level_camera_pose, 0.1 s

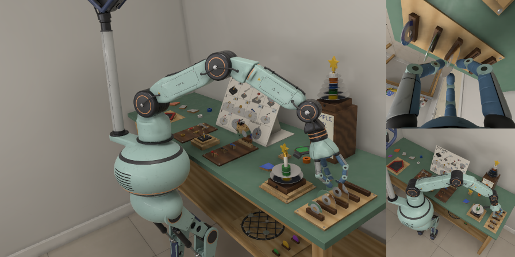R 378 664 964, 20 92 -34, 86 0 52, 28, tips 0 -22 146, 19 11 147, -19 11 146. Base. Camera 742, -6 39 92, 99 15 0
R595666491520592466586500552028t500500500i500500500m500500500 B500500500

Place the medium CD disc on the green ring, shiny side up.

R595666491520592466586500552018t500505500i496497500m504498500
